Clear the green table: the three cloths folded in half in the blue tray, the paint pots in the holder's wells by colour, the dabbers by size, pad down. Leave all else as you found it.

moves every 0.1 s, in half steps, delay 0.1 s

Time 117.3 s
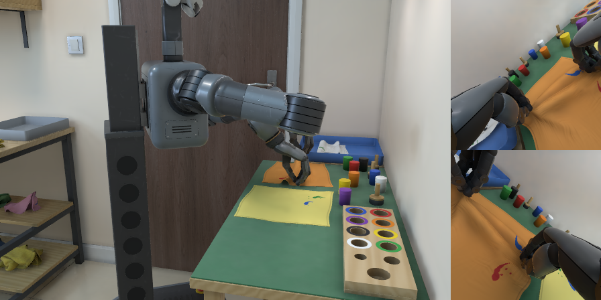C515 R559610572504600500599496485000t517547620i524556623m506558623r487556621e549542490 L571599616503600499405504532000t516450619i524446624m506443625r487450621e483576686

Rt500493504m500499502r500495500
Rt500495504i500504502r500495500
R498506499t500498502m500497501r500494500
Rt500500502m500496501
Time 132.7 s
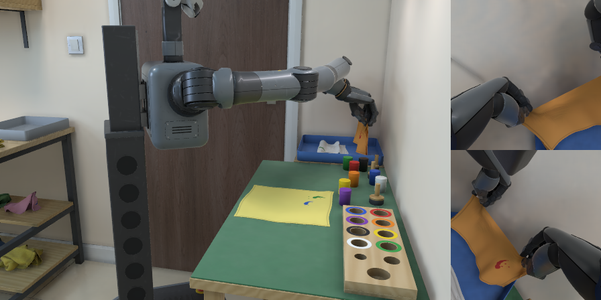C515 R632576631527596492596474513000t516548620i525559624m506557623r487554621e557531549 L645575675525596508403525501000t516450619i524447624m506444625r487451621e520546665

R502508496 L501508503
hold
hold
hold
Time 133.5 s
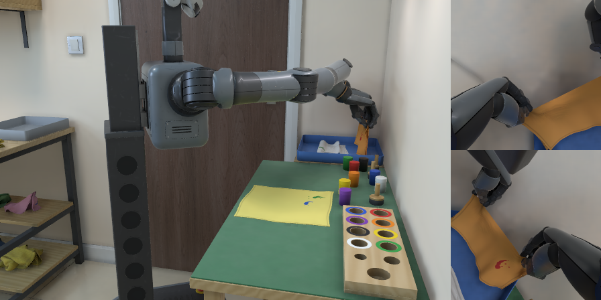C515 R632578631527596492596474513000t516548620i525559624m506557623r487554621e557531550 L645577675526596508403526501000t516450619i524447624m506444625r487451621e521546664

R492508499 L489508506
R489510500 L486508507
R484512502 L482512507
R479514504 L477514507
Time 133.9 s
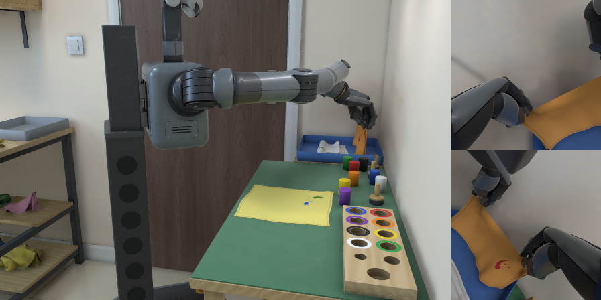C515 R630579632527596492596474513000t516548620i525559624m506557623r487554621e557532549 L643578675526596508403526501000t516450619i524447624m506444625r487451621e519549667

R479518504 L474518508
R479518504 L475518506
R479520504499502502500 L477520507
R479522504 L477520507
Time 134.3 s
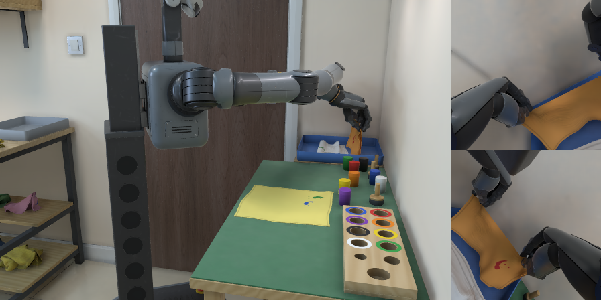C515 R627581633527596492596474513000t516548620i525559624m506557623r487554621e557533549 L639580676526596508403526501000t515450619i524447624m506444625r487451621e514554673

R479522504501502503500i498478490 L477522507501502503500
R479520504 L478522505
R479522502502500501500 L480522506499502502500
R481522503504500502500 L480524506499502502500
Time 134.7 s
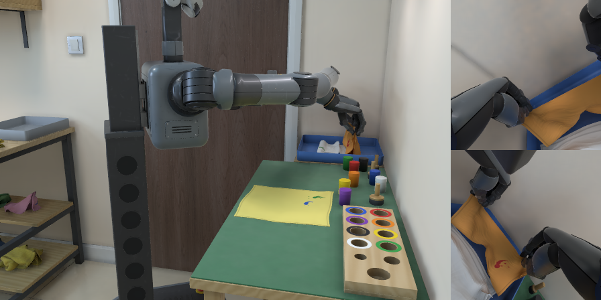C515 R621586634526596492596475512000t516548620i525559624m506557623r487554621e557534549 L634585677525596508403525502000t515450619i524447624m506444625r487451621e509557676

R481522503503502503500 L480524506499502502500
R480522504 L479524508501502503500
R480520504501502503500 L479522508501502503500
R481520503 L480524506499502502500
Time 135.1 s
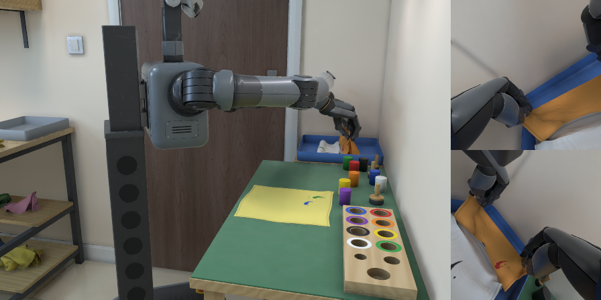C515 R617591635524597494597477511000t516548620i525559624m506557623r487554621e557536549 L629589678524597507403524503000t515450619i524447624m506444625r487451621e505560679

R479520502504502502500 L480522506499502502500
R479520504 L480524506499502502500
R481520503501500503500 L480522506499502502500
R480520504501500503500 L477524507501502503500
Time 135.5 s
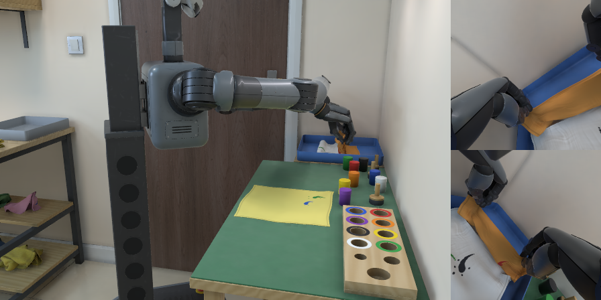C515 R613595636523597495597478509000t516548620i525559624m506557623r487554621e557538549 L625594680523597506403523504000t515450619i524447624m506444625r487451621e502563681

R480518504 L478520505501502503500
R479516504502502501500 L477520507
R480514504 L480518506
R480514504e498496504 L480518506
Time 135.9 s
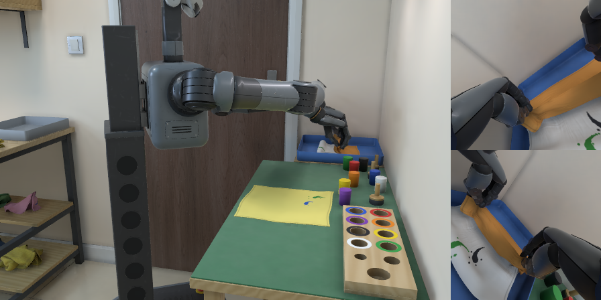C515 R609599637522598496597479508000t516548620i525559624m506557623r487554621e557540550 L621598681521597506402521505000t515450619i524447624m506444625r487451621e498565684

R483512503e499492502 L482514505
R486506502 L485512504
R488506501 L488510503
R491504500 L489508504
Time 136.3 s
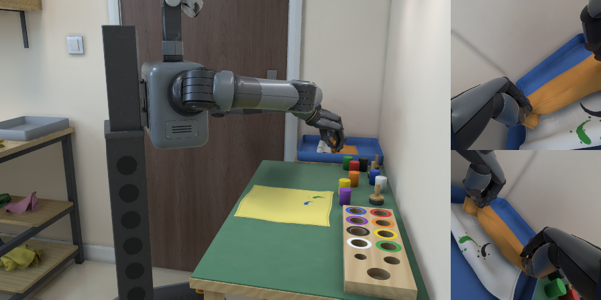C515 R605602638521598496597479508000t516548620i525559624m506557623r487554621e556540551 L617600682521597506402521505000t515450619i524447624m506444625r487451621e494567685

R493504501 L492506503
L495504502
hold
hold
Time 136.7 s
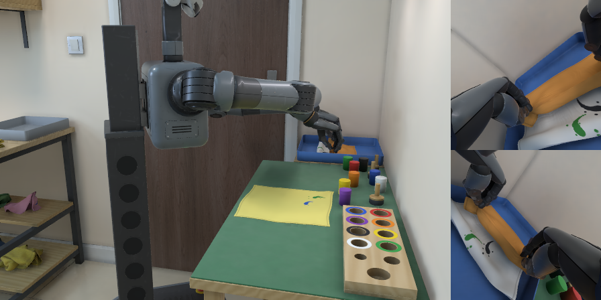C515 R603603639521598496597479508000t516548620i525559624m506557623r487554621e556540551 L616601682521597506402521505000t515450619i524447624m506444625r487451621e492567686

hold
R496500500501500498500 L495502502499500497500
R491500500502500496500 L490502502
R488502501500500496500 L489502504500500496500
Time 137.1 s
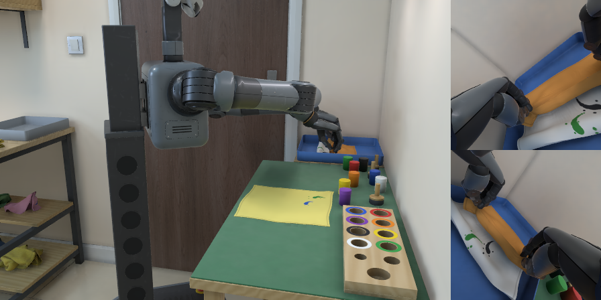C515 R603603639522598496597479508000t516548620i525559624m506557623r487554621e556540551 L615602682522597506403522505000t515450619i524447624m506444625r487451621e491568686

R490502502500500496500 L490502502
R490502502500500496500 L490502502500500496500
R491500500500500496500t506527484e500488504 L492502503500500496500
R493498501500500500500t504519490i499484493m500493497r500502500 L493500501501500498500t505483491i499515493m500509495r500497500
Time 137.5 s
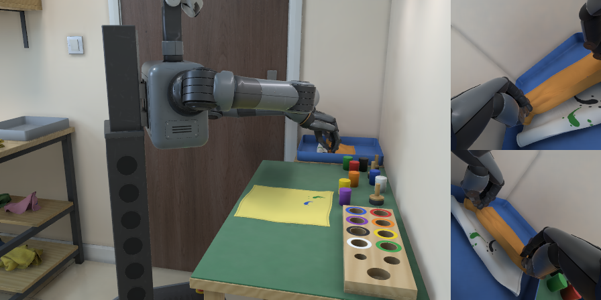C515 R601603639525597497597475508000t516547620i525559624m506557623r487554621e556540551 L613602683525597506403525505000t515450619i524447624m506444625r487451621e488569688

R496498500500500504500t502501500i499494498m500499500r500505500 L495500502501500503500t503499500i500505498m500504497r499494500
R496498500500500504500t501483503i500505500m500507501r499509500 L497498501500500504500t501518504i501492500m500494499r499490500
R498498499500500504500t500485504i500502501m500503501r500505500 L497498501499500506500t501514504i500497500m500498499r499494500
R497498501499500506500t500480503i501508501m500508501r499508500 L498498499499500506500t501517504i501492501m500492501r499491500
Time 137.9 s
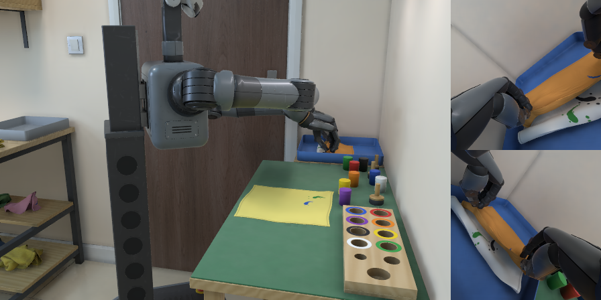C515 R600603639523597497597477508004t517540622i525560624m506561624r486560621e556539552 L612602683523597506403523505000t516458621i524443624m506443624r487444621e487569688

R497498501499500506500t500493501i500503500m500502500r500503500 L498498499499500506500t500507502i500497501m500497501r500496500
R495498502499498506500t500492500i501507500m500507500r499507500 L496498498502500505500t500509500i501492500m500492500r499492500
R497498501499500506500t500499500i500501500m500501500r500502500 L496498500502500505500t500501500i500499500m500499500r500498500
R497498501500500504500t500494500i501506500m500506500r499506500 L497498501499500506500t500505500i501494500m500495500r499494500
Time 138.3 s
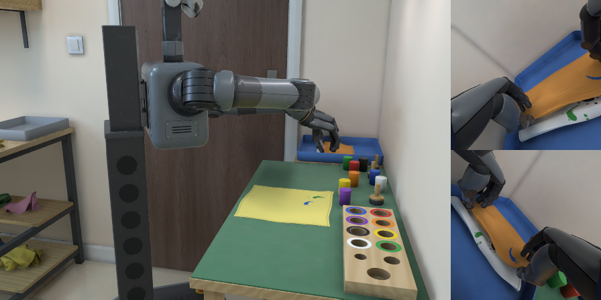C515 R599603640519598496598481508021t517528623i525565625m506565625r486565621e556539552 L611602683520598506402519505015t517469624i525438625m506437625r486438621e489568688

R497498501500500504500t500494500i501506500m500506500r499506500 L497498501499500506500t500509500i501491500m500491500r499491500
R497500501499500506500t500495500 L496498498500500504500
R496498500499500506500 L496498500500500504500
R496494500 L497494501
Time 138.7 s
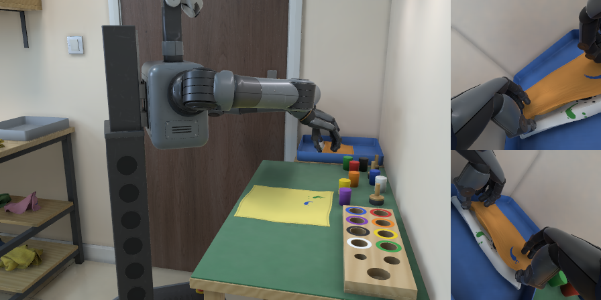C515 R598603640515599496599486508035t517521623i526573625m506573625r485573621e556539552 L610602684515599506401515505034t516478624i526428625m506428624r485428621e490566688

R500490500 L500490500
R500486500 L501484498
R500480500 L500480500
R500476500 L500478500
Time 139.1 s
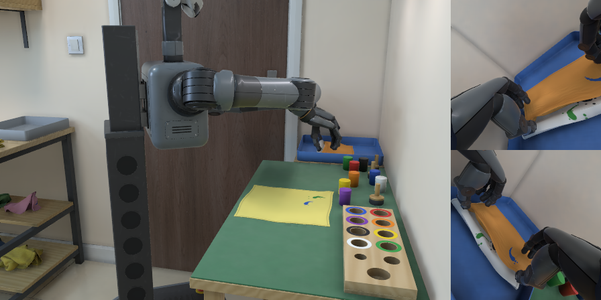C515 R598600640514599496599486508036t517521624i526573625m506573625r485573621e556538552 L610599684514599506401514505036t516480624i526427625m506427624r485427621e490565689

R500476500 L500476500
R500480500 L500478500
R500482500 L500482500
R498486499 L500486500
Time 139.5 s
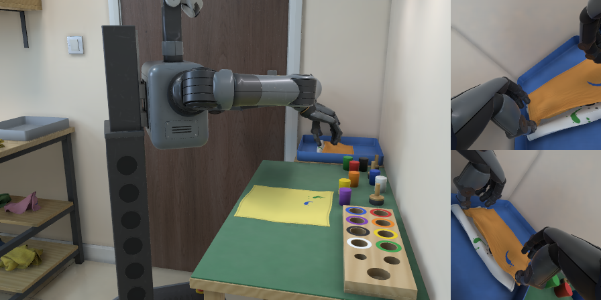C515 R598595640514599496599486508036t517521624i526573625m506573625r485573621e557535551 L610595684514599506401514505036t516480624i526427625m506427624r485427621e490564689

R498492499 L500490500
hold
hold
hold
R501492498 L499494497
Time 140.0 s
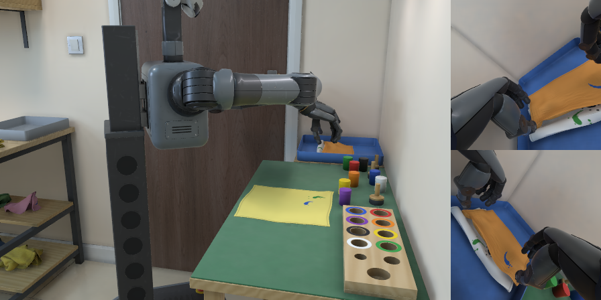C515 R598594640514599496599486508036t517521624i526573625m506573625r485573621e557534551 L610593684514599506401514505036t516480624i526427625m506427624r485427621e491563690

R500482496499498502500t500499500i500501500m500501500r500501500 L497484497499500502500t500501500i500499500m500499500r500499500
R499468493501496503500 L498470495498498504500
R499458487503496503500t500498500i500501500m500501500r500501500 L496460489498496504500i500499500m500499500r500499500
R498454471502494505500m500501500r500501500 L485456474498494504500r500499500
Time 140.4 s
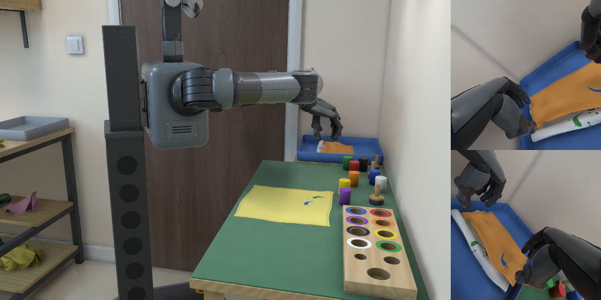C515 R598589639513599497599488510037t517520624i526574625m506574625r485574621e557533549 L610589683513599505401512504038t516480624i526426625m506426624r485426621e491562690

R494458454500490504500i500501500m500501500r500501500 L472460455498492505500t500501500i500499500m500499500r500499500e493488510
R491474437500488504500r500501500 L462476437498490505500
R490494425500488504500t500499500i500501500m500501500r500501500 L455494425498488504500t500502500i500499500m500499500r500499500
R490504419500486504500r500501500e505506406 L453506420498488504500
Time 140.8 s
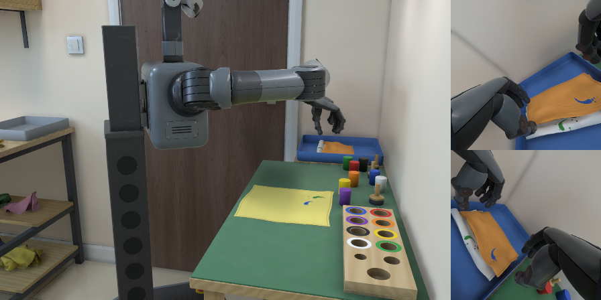C515 R596582628510599498598491517040t517519624i526575625m506575625r485575621e560529537 L603582672509599504400510497039t516481624i526425625m506425625r485425621e490560692

R488506420500486504500t500499500i500501500m500501500r500501500 L453506420497488503500i500499500m500499500r500499500
R488506420500486504500t500499500r500501500 L452504417497488503500r500499500
R488504420500486504500t500499500i500501500m500501500r500501500 L452504417498488504500t501501500i500499500m500499500r500499500
R488504420500488504500t500499500 L453504420498490504500i500499500r500499500
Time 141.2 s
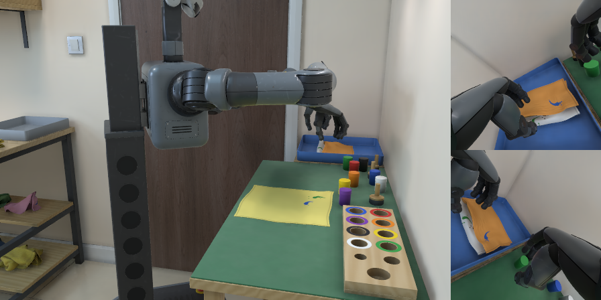C515 R594583610507600500596493528042t517518623i526576625m506576625r485576621e560529516 L592583654508600503401508488042t516482624i526424625m506424625r485424621e487565691

R489504421501488503500t500499500i500501500m500501500r500501500 L452506422496490505500t500501500i500499500m500499500r500499500
R490506425501488503500t500499500 L455506425496490505500t500501500
R490504434500488504500t500499500i500501500m500501500r500501500 L460502432498490504500t500501500i500499500m500499500r500499500
R491502446498490504500 L468502444499492502500
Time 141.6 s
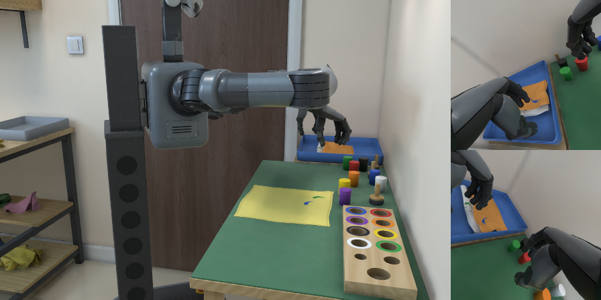C515 R591584594505600501593495536043t516517623i526577625m506577625r485577621e554528497 L582584638505600502402505480044t517483624i526423625m506423625r485423621e489569687

R495502458499492502500 L474502455499494502500
R495502472 L483504470499496502500
R497502481499498502500 L490502483499498502500
L495500491
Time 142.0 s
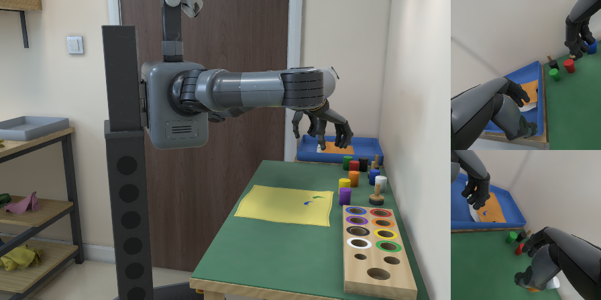C515 R590585585504600501591496541044t516517623i526577625m506577625r485577621e548526487 L577585629504600501403504475044t517484624i526423625m506423625r485422621e491572684

R501500498
hold
hold
B499500497
B495500488
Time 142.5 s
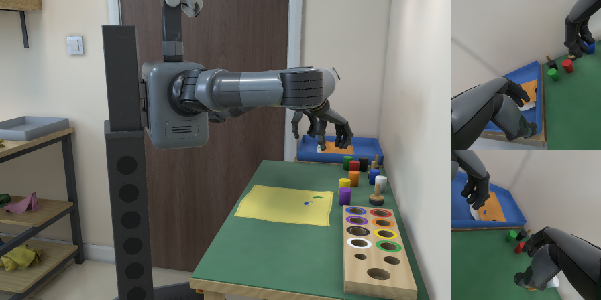C515 R590585585503600501591497541044t516517623i526577625m506577625r485577621e547526486 L576585628504600501403504475044t517484624i526423625m506422625r485422621e492572683

B490500473
R497498497 L497498497 B485501458
B480501446
R498498495 L498498495 B476501439
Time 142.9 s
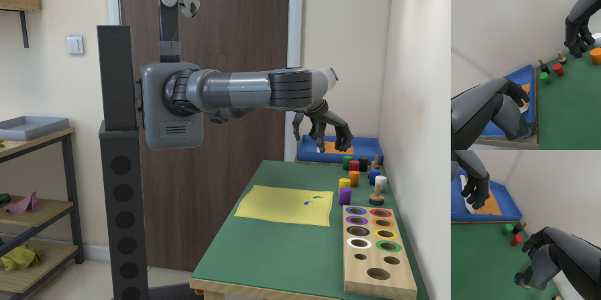C515 R587585575503600500594497535044t516517623i526577625m506577625r485577621e537526479 L576585619503600501402503482045t517484624i526423625m506422625r485422621e496572679

B473502433
B472502427
R498500499 B471502424
L501500498 B471502426
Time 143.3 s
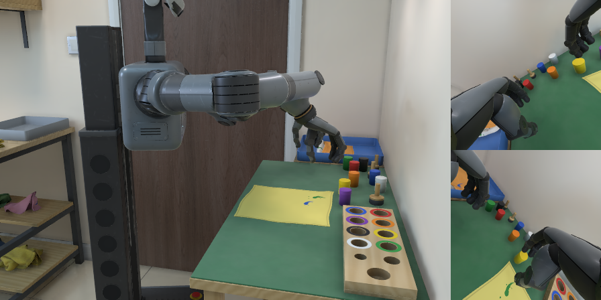C515 R573585545503600500599497515044t516517623i526577625m506577625r485577621e505526461 L571585590504600500400504502045t517484624i526423625m506422625r485422621e505572666

L500500500 B472502429
B474502435
B477501444
B482501455
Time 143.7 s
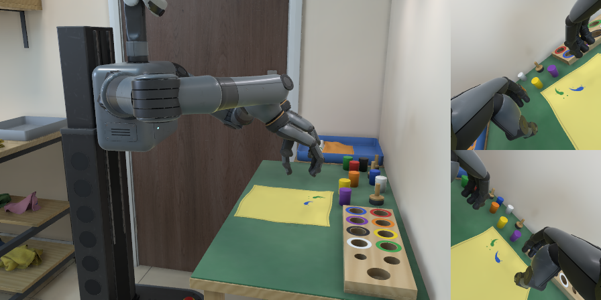C515 R551585516504600499600496493044t516517623i526577625m506577625r485577621e467526450 L560585561504600499403504524045t517484624i526423625m506422625r485422621e512572649

B487501466
L503502503 B492501477
R504500502 B496500491
R505500504 L503500503
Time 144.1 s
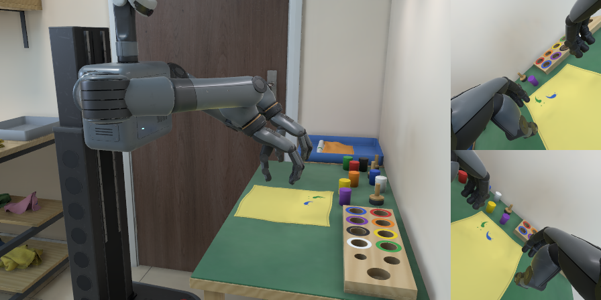C515 R538585504504600499598496482044t516517623i526577625m506577625r485577621e447526447 L552585548504600499406504535045t517484624i526423625m506422625r485422621e513572641

hold
hold
L498500499
hold
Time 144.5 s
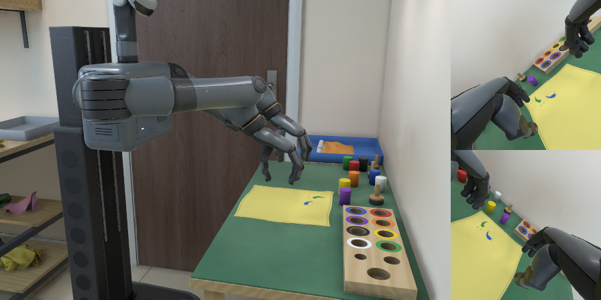C515 R538585505503600499598497482044t516517623i526577625m506577625r485577621e448526448 L552585549503600499406504535045t517484624i526423625m506422625r485422621e513572641

hold
hold
R500506500 L500504500
R502512501 L500510500
R503522499 L502522501
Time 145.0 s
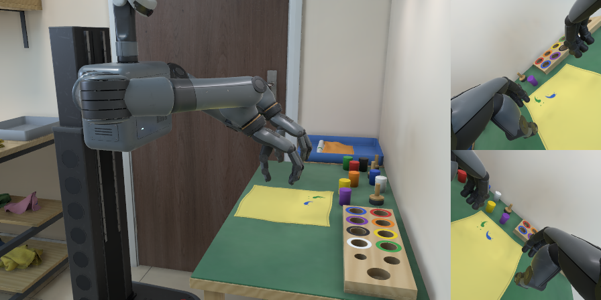C515 R538585505503600499598496482044t516517623i526577625m506577625r485577621e448526448 L552585548503600499406504535045t517484624i526423625m506422625r485422621e513572641

R504532500 L505530502
R505538502 L506536501
R506540501 L504540500501500503500
R506540501501500503500 L504538502501498503500
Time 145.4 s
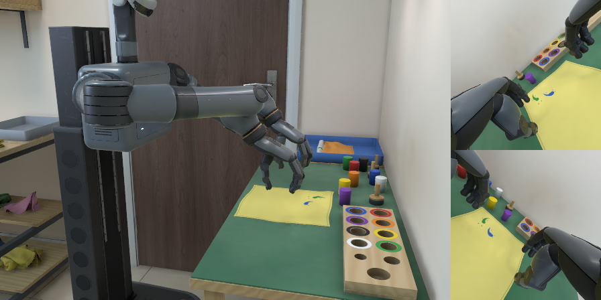C515 R539591505503600499598497482044t516517623i526577625m506577625r485577621e449529448 L553591548503600499406504535045t517484624i526423625m506422625r485422621e511574642

R504538502 L504534502
R504534500 L504534502
R504532500 L504530502
R502528501 L502526501
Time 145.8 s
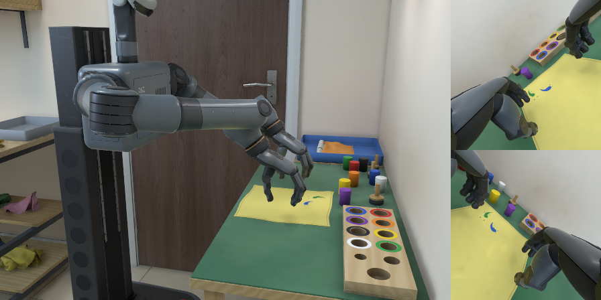C515 R540600505502600499598498482044t516517623i526577625m506577625r485577621e451533449 L553599549502600500406502534045t517484624i526423625m506422625r485422621e509576643

R502526501 L502526501
R502524501 L500524500
R500520500 L500520500
R500516500 L500516500
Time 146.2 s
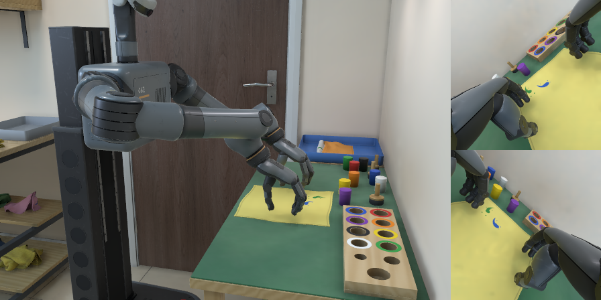C515 R541606505502600499598498482044t516517623i526577625m506577625r485577621e452535449 L554605549502600500406502534045t517484624i526423625m506422625r485422621e508578644

R501516498 L500514500
R500512500 L500512500
R500508500 L500510500
R500506500 L500506500
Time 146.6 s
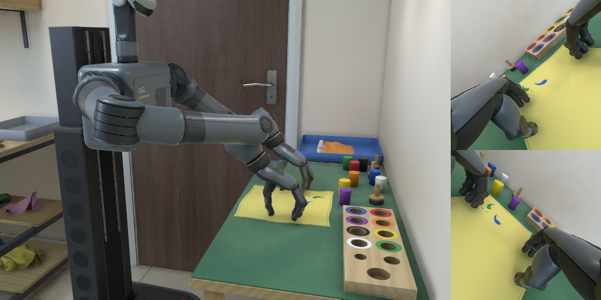C515 R541609505502600499598498482044t516517623i526577625m506577625r485577621e452537450 L554608549502600499406502534045t517484624i526423625m506422625r485422621e507579644

R498504499 L500504500
R498504499
hold
R500504500t500499500 Lt500501500
hold
Rt501500500i500499500m500499500r500497500 Lt500499500r500502500
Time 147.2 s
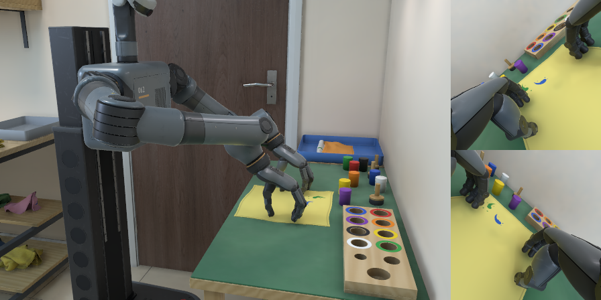C515 R541610505502600500598498482044t516517623i526577625m506577625r485577621e453537450 L554609549502600499406502534045t517484624i526423625m506422625r485422621e507579644

Rt501505500i500497500m500498500r501494500 Lt500495500i500502500m500501500r501506500
Rt501510499i500494499m500497499 Lt500498500m500502500r500502500
R500504500499500497500t502519497i499490498m500494498r500496500 L500504500t500494500i500503500r500504500
Rt503527493i499486497m500492498r500497500 L502504501499500497500t501486498i499507499m500504499r500503500
Rt502525493i499488497m500492498r500497500 Lt500496500i500503500m500504500r500501500
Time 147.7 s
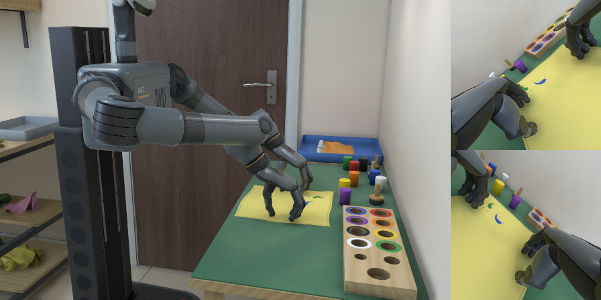C515 R540610505502600499598498482033t517523623i526571624m506574624r485572621e452537450 L554608549502600499406502534042t516483624i526425625m506424625r485426621e507579644

Rt499490503i500504502m500501502r500499500 Lt501490498i500505499m500503499r500504500
R500502500501500498500m500502502r500501500 L502504501t500501500i500500501m500501500r500501500
Rt498484505i501506503m500500502r500499500 L502504501499500497500t501496499i500501500r500503500
Rt499491502r500499500 Lt501486497i500506499m500503500r500503500
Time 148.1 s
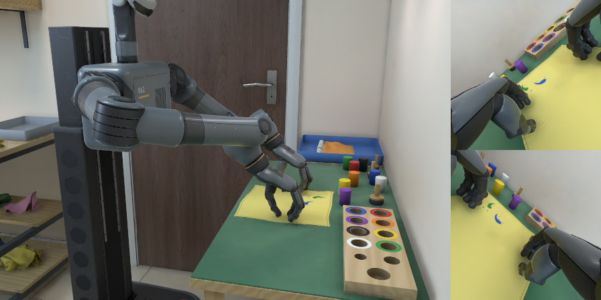C515 R541610505503600499598497482015t518536621i525565623m506569624r485569621e452538450 L554609549503600499406503534032t517477623i526430624m506428624r485430621e506579644

R498504499498500499500t499495502i500497500r500497500 Lt500497501i500504500m500504501
Rt500500501i500497499m500499499r501493500 L502504501t500504501
Rt500505499i500495498m500498499 L500502500499498497500i500502500m500504500r500502500
R498506499500500500500t501511497i499492498m500496499 L500504500t500494499i500504499r500504500
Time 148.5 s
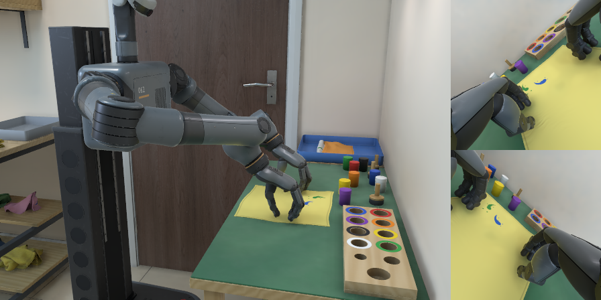C515 R541610505505600499598495483020t517531623i525567625m506568625r486566621e452537450 L554609549504600498406504534023t517472623i525433624m506431625r486433621e506579645

Rt500499501i500498501m500496501r500499500 Lt502478493i499512496m500506497r500504500
R501504498499502497500t500499501i500502501m500501501r500499500 Lt504465485i499518493m500509496
Rt500505499i500498500m500498500r500498500 L502502501499500497500t504467484i499518493m500510496r500503500
Rt501513496i499492497m500496498r500497500 Lt502483492i499511496m500507498r500503500
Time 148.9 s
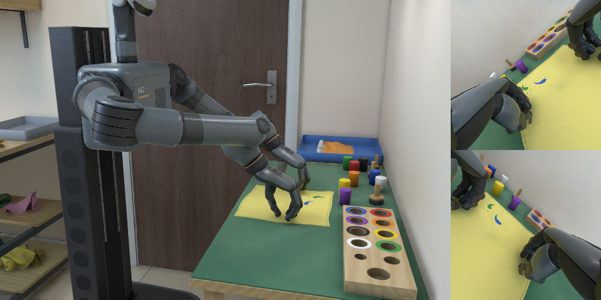C515 R541610505506600499598494482013t517535623i525563625m506565625r486562621e452538450 L554609549505600498406505533000t518455617i524444621m506438622r486437621e506580645

Rt499495501i500500501m500498500r500502500 Lt500517507i501493503m500494503r500501500
Ri500503501 Lt500520508m500494504r500498500
Rt499493503i500502502m500499501r500497500 Lt500513506i500496502m500497503r500503500
Rt500498502i500496500m500496500 L500500500t499501502i500501501m500503501r500505500
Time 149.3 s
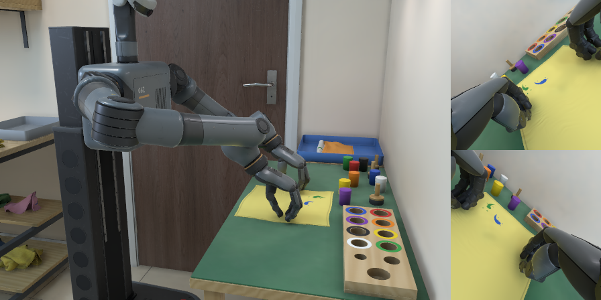C515 R541610505506600499598494482007t517538622i525561624m506563624r486562621e452538450 L554609549506600498406506533006t517461621i525440623m506438623r486439621e505580645

Rt500500502m500495500r500495500 Lm500504500
Rt500501501i499494500m500495500r500495500 Lt499498501i500504500m500505500r500505500
Rt500502501i500495500m500495500r500495500 Lt500497500i500504500m500505500r500505500
Rt500503500i499495500m500495500r500495500 Lt500497500i500504500m500505500r500505500
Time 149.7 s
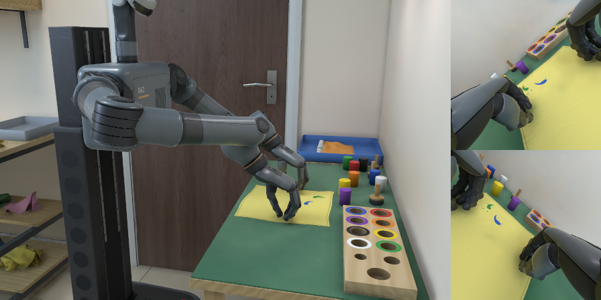C515 R541610505506600499598494482002t517539623i524557625m506558625r487557621e452538449 L554609549506600498406506533005t517462623i525441624m506441624r487444621e506580645

Rt500504500i499494499m500495500r500495500 Lt500496500i500504500m500505500r500505500
Rt500505500i499494499m500495500r500495500 Lt500496500i500505500m500505500r500505500
Rt500505500m500495500r500495500 Lt500495500i500505500m500505500
Rt501509498i500494498m500498499 Lt500494500i500505500m500505500
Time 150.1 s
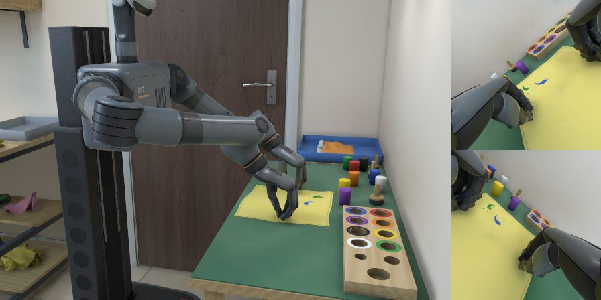C515 R541609505506600499598494482000t517541624i524552625m506553625r487551621e452538450 L554608549506600498406506533000t517461624i524445625m506447625r487449621e506580645

Rt503525489i499484494m500493496 Lt500493499i500506499r500501500
Rt506539478i498476488m500488493 Lt502481493i499510496m500505497
Rt507542475i498473486m500487493 Lt504466483i498520491m500510494
Lt507455474i498526487m500514492
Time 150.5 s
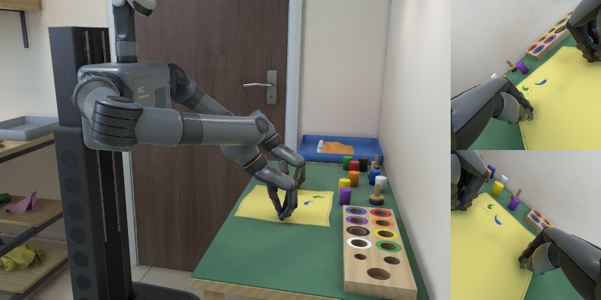C515 R540610505506600499598494482000t516544624i524551625m506550624r487547621e452538450 L554608549506600497406506533000t517460625i524449625m506451625r487452621e506580645

Rt508539476
Lt508459476m500513493
hold
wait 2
R502500496 L502500501e505492502
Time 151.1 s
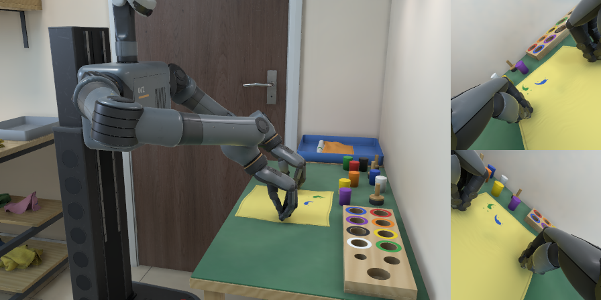C515 R541610505506600499598494482000t515546623i524550625m506550624r487547621e452538450 L554609549506600498406506533000t515455623i524450625m506452625r487452621e506580645

R502494496t508538477m500488493 L502496501501500503500t508460476i498524487
R503492499501500503500t506528485i499482491m500493495r500503500 L503492499t506471484i499515493m500508494r500497500
R500490500t503511495i499493497m500497498r500504500 L501490498t503487495i499508497m500503498r500498500
R500490500t502492500i501506499m500507500r499507499 L500490500501500503500t502507500i500496499m500494499r499492500
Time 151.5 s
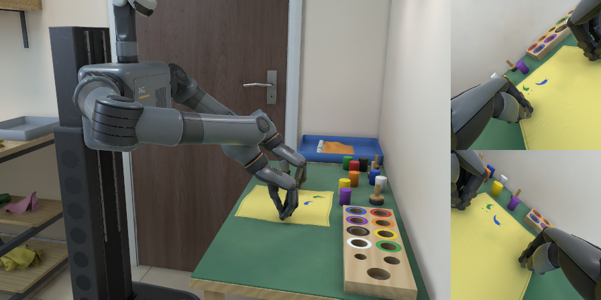C515 R541609505505600499598495482000t515546623i524551625m506550625r487548621e452537449 L554608549505600498406505533000t515454623i524449625m506451625r487452621e507579645

R500492500t501495500i500501499m500502500r500504500 Lt501504500i500500499m500498500r500497500
R500496500501498503500t501491500i501507500m500507500r499508500 L500496500t501508500i501495499m500493500r499493500
Rt501495501i500503500m500503500r500504500 Lt501503500i500498500m500498500r500498500
R500500500499500502500t500491501i501508500m500508500r499508500 L500500500501502503500t500508500i501493500m500493500r499493500
